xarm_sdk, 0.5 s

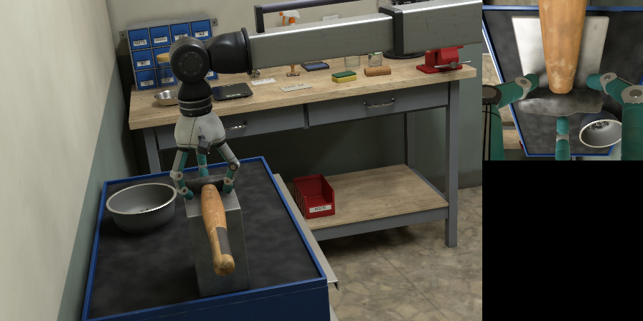R 72 923 191, 5 0 -100, 49 87 3, 71, tips 0 -41 147, 36 21 146, -41 24 147. Camera -1014 963 653, 93 -10 -36, -15 -98 -11
arm.set_servo_cartesian([72.3, 922.6, 190.6, 178.3, 2.4, 150.3])
arm.set_gripper_position(422)
arm.move_thumb(0.0, -41.2, 146.7)
arm.move_index(35.8, 21.0, 146.3)
arm.move_middle(-40.8, 23.9, 146.8)

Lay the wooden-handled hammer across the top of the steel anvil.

arm.set_servo_cartesian([71.8, 922.0, 233.1, 178.3, 2.4, 150.3])
arm.set_gripper_position(420)
arm.move_thumb(0.0, -40.6, 146.0)
arm.move_index(35.7, 20.8, 146.4)
arm.move_middle(-41.0, 24.0, 147.2)
